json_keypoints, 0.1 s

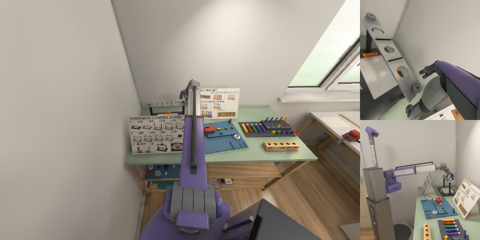R 578 -587 1051, 0 0 -100, 94 -34 0, 82, tips 15 0 122, 24 99 121, 6 94 123, -9 31 79, -18 32 70. Base. Head -49 44. Camera 10 107 1668, 48 -54 -69, -75 -66 0
{"arm": {"points": [577.9, -586.9, 1170.9, 530.3, -569.6, 1050.8, 626.1, -603.8, 1050.9], "thumb": [14.9, -0.2, 122.0], "index": [23.9, 98.5, 120.7], "middle": [5.8, 94.4, 122.7], "ring": [-8.9, 31.4, 78.6], "little": [-17.7, 32.2, 70.0]}, "base": [0.0, 0.0, 0.000], "head": [-0.847, 0.759]}

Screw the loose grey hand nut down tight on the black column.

{"arm": {"points": [578.5, -586.2, 1165.9, 534.8, -570.4, 1045.8, 622.8, -601.7, 1045.9], "thumb": [14.9, 3.3, 122.1], "index": [23.9, 94.3, 121.5], "middle": [5.8, 89.4, 122.7], "ring": [-8.9, 31.2, 77.7], "little": [-17.5, 32.9, 70.6]}, "base": [-0.2, -0.2, 0.000]}
